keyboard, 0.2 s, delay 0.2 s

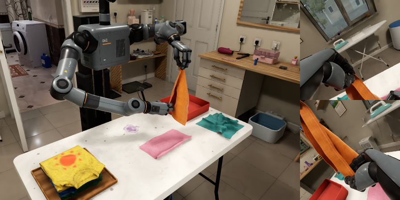R 120 555 1111, 48 29 83, 86 1 -51, 0, tips 17 41 122, 24 57 124, 6 54 123, -14 43 56. L 170 335 1100, 5 96 -27, -68 23 70, 0, tips 18 -44 121, 24 -57 125, 6 -53 123, -14 -43 56. Base. Camera 735, 2 43 90, 100 -4 0

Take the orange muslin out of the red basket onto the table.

R> a8 r3 s9 k3 j2 L> a1 f4 w1 k1 j1
